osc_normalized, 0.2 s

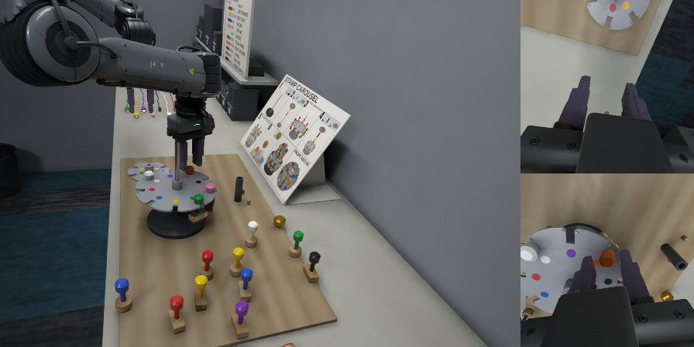R 278 -77 133, 1 0 -100, 84 55 1, 33. L 143 203 169, 0 0 -100, -98 -20 0, 42. Base. Camera 246 -852 537, 23 85 -48, 97 -20 11

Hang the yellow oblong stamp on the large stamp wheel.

[0.070, -0.006, 0.057, 0.004, 0.011, -0.096, 0.29, 0.000, 0.000, 0.000, 0.000, 0.000, 0.000, 0.10, 0.000, 0.000, 0.000]
